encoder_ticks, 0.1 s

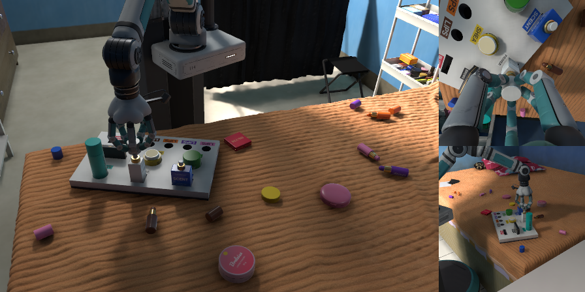R joints 47 36 81 0 61 16, 491 -457 793, 3 -3 -100, 46 -88 4, 27, tips 0 -22 145, 19 -6 144, 12 17 145, -13 17 145, -21 -7 145. Torso joints 464. Base. Camera 1283 -781 1398, -64 49 -59, 61 80 1
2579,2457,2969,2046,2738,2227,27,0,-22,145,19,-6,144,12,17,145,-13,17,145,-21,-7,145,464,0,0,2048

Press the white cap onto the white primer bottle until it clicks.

2583,2460,2981,2054,2719,2220,12,-1,4,128,-16,5,116,-14,-12,116,12,-12,117,19,3,112,464,0,0,2048
